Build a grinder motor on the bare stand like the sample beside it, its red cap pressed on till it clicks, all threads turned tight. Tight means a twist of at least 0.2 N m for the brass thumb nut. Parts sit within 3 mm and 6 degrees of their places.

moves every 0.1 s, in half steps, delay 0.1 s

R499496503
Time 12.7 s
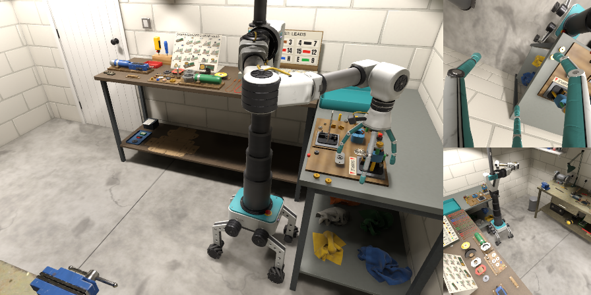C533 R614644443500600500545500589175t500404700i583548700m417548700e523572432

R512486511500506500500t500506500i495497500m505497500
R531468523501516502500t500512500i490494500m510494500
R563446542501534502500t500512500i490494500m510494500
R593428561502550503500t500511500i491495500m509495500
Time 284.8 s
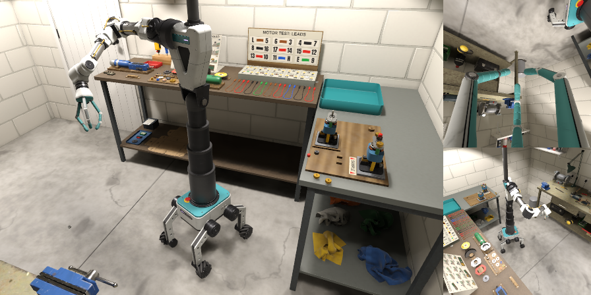C533 R335670571522574437594466494036t500475700i521512700m479513699e356576691

B499496477
B500497482
B500497486
B500498491
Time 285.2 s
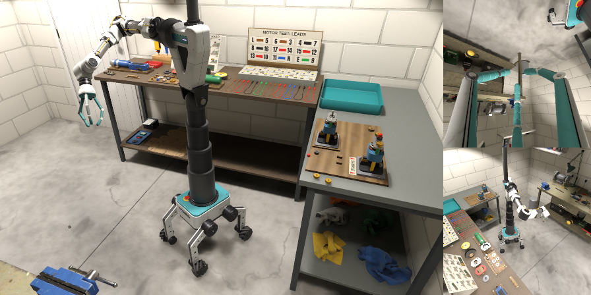C533 R333670580519574435593466488036t500475700i521512700m479513699e361576699

hold
hold
hold
hold
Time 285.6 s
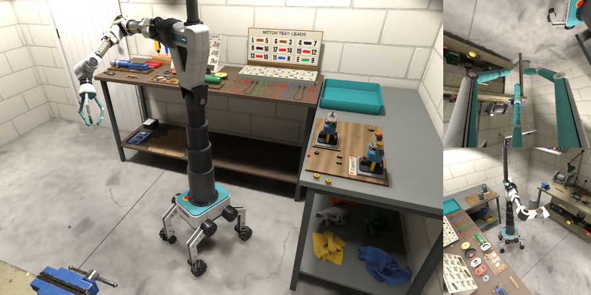C533 R333670581518574435593466488036t500475700i521512700m479513699e362576700

hold
hold
R506496501510514493500
R507496503519530485500
R512494504531550475500
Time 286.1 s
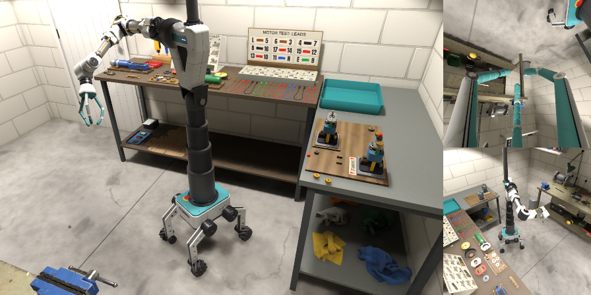C533 R333670582517576438591464480036t500475700i521512700m479513699e362575700

R513494506540566469500
R514492507544580469500
R514494507545590470500
R514502507543596474500
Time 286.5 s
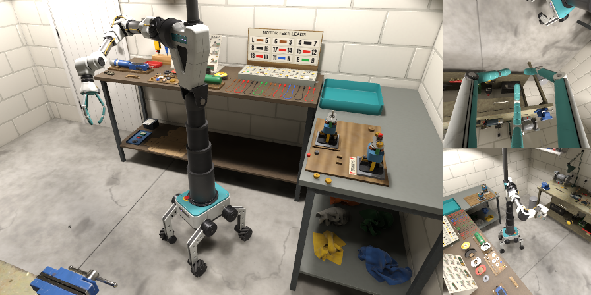C533 R334670584508588453566460437036t500475700i521512700m479513699e361577699

R514518507541600478500
R514548507537602483500
R514582507536604489500
R515608509533606495500
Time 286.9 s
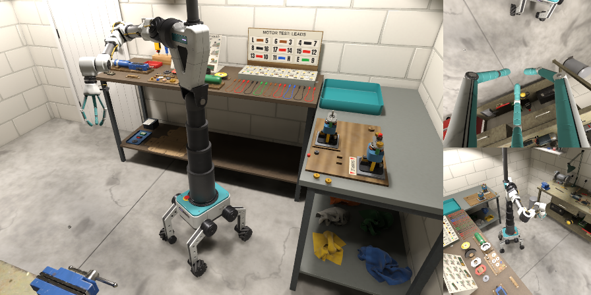C533 R335677587496596473514474404036t500475700i521512700m479513699e357588693

R515620509529606500500
R515624509526606507500
R515624509523606514500
R515626509520606520500e521628426
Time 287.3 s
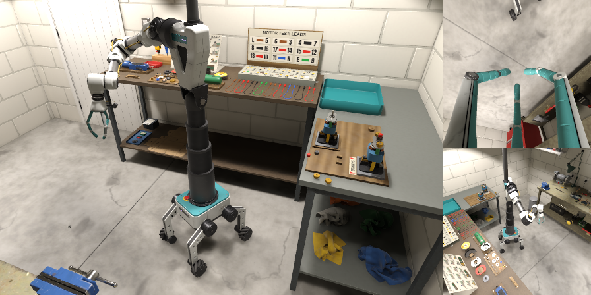C533 R337699590485599496455489411036t500475700i521512700m479513699e357610682

R514624507517606527500e532624424
R513604506513592527500
R513580506509572525500
R508548505505546518500
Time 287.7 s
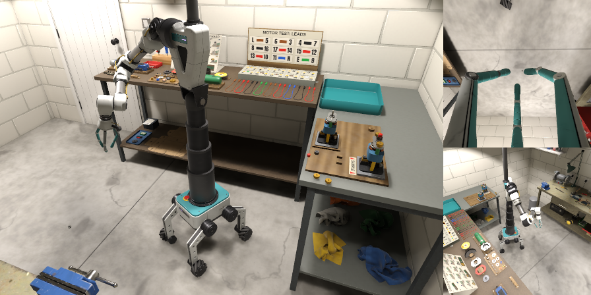C533 R338717593474595516416486447036t500475700i521512700m479513699e363630670

hold
hold
hold
hold
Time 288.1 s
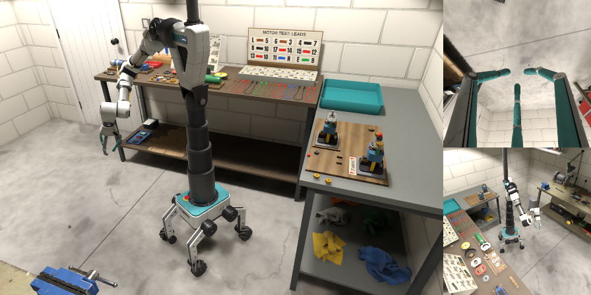C533 R338721593472594519412483456036t500475700i521512700m479513699e364633668

hold
hold
R504498499
hold
hold
R503498501
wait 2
B500499500
B503496499
B506490499
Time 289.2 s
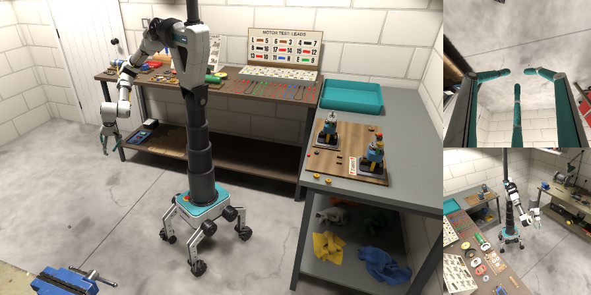C533 R338721593472594519412483455036t500475700i521512700m479513699e364633668

B510483498
B513475498
B517469497
B521464496
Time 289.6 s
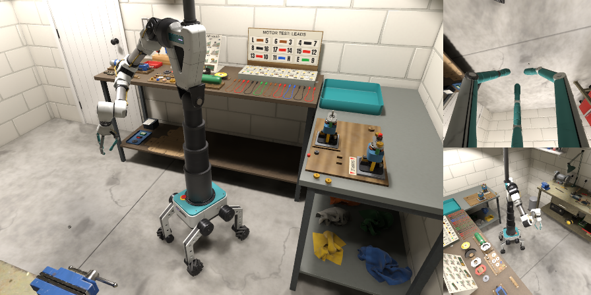C533 R330720597472594520412483456036t500475700i521512700m479513699e355633673

B524460495
B526455495
B528450494
B531446494
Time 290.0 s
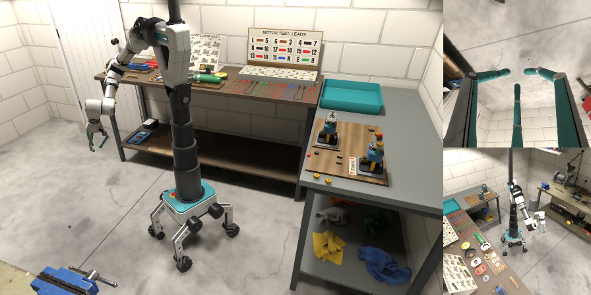C533 R311721606472594520411483457036t500475700i521512700m479513699e336633682

B533443493
B535440493
B536437493
B537435493
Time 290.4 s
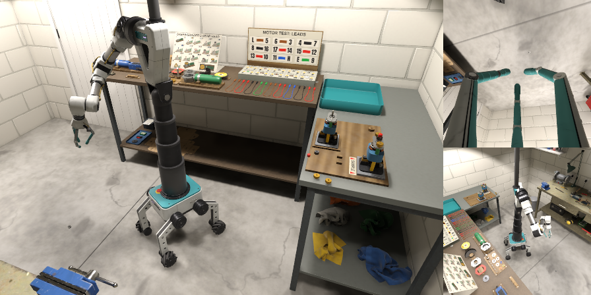C533 R285721619473594520410483459036t500475700i521512700m479513699e311632695

B537434493
B537434493
B537435493
B537436492
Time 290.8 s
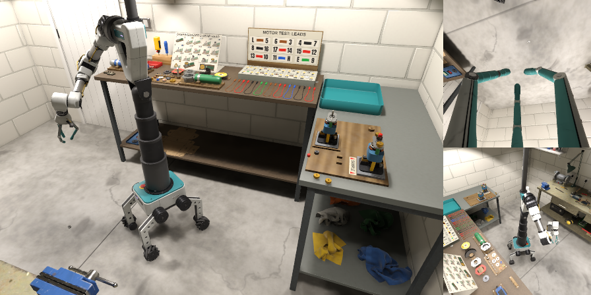C533 R256721634473594521410483461036t500475700i521512700m479513699e283633709

B536437493
B535439493
B533442494
B531446494
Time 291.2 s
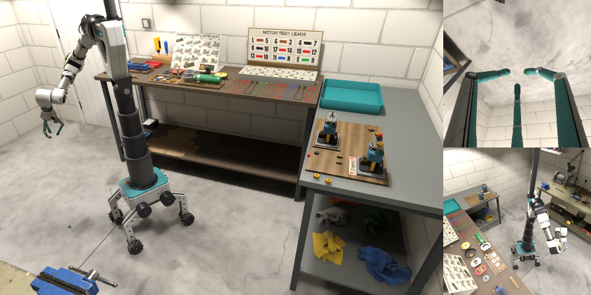C533 R229721649474594522409483463036t500475700i521512700m479513699e258633723

B528449494
B526454494
B524459495
B521465496
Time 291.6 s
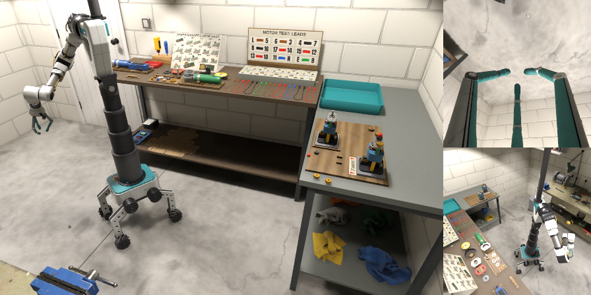C533 R207721662474594522408483464036t500475700i521512700m479513699e239633734

B517470497
B513476498
B510482498
B507488499
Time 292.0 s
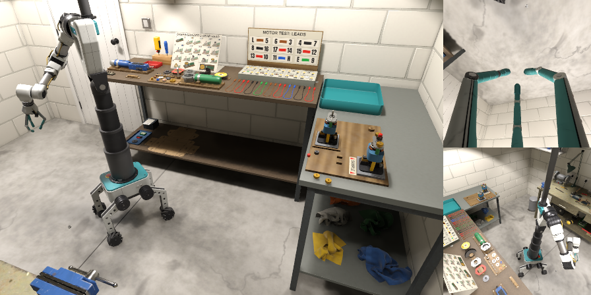C533 R195721669474594522408483465036t500475700i521512700m479513699e229633740

hold
hold
hold
hold
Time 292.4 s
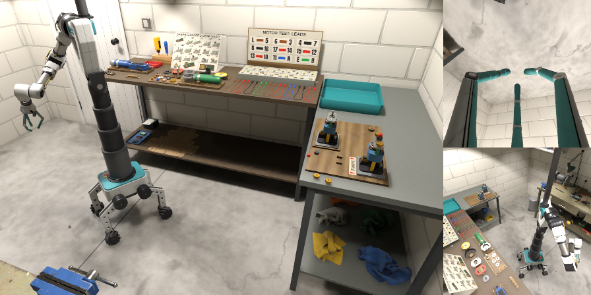C533 R193721670474594522408483465036t500475700i521512700m479513699e228633740

hold
hold
hold
hold
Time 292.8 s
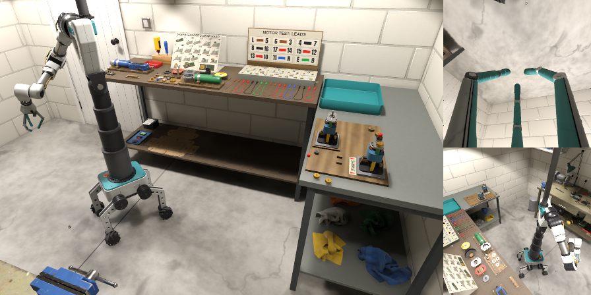C533 R193721669474594522408483465036t500475700i521512700m479513699e228633741

hold
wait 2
R502502499e505506504
R502510499e509518503
R503520501e512532504
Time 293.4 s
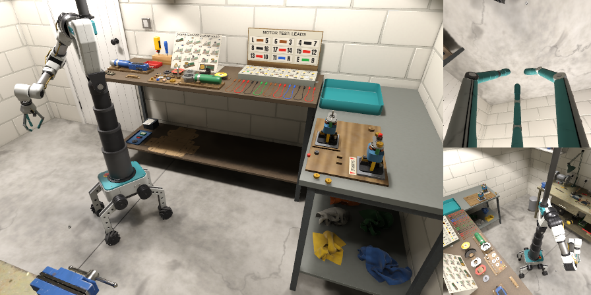C533 R193721670474594522408483465036t500475700i521512700m479513699e228634741

R503526501e512540504
R502534499e511546502
R503542498e511552502
R502550499e511558502
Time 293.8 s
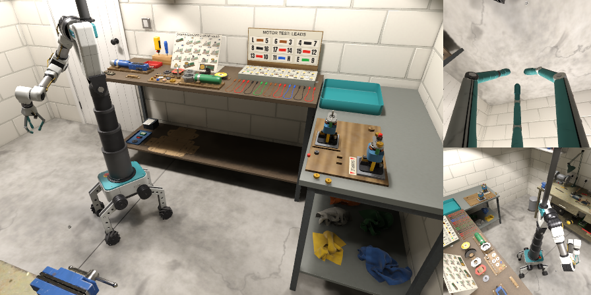C533 R193726670474594522408483465036t500475700i521512700m479513699e230642741

R503558501e513564501
R503562501e513566501
R504560499e510564501
R502556499e508562502
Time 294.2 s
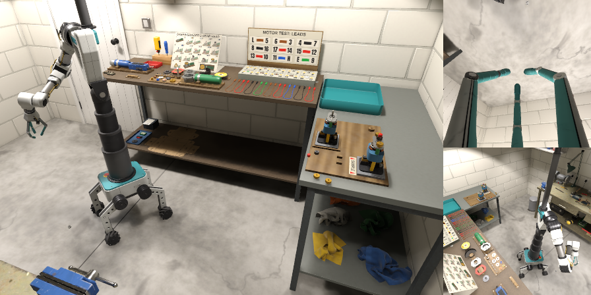C533 R193737670474594522408483465036t500475700i521512700m479513699e232653741

R503552501e507560503
R503550501e505558504
R503550501e504558502
R502552499500500500500e504558502
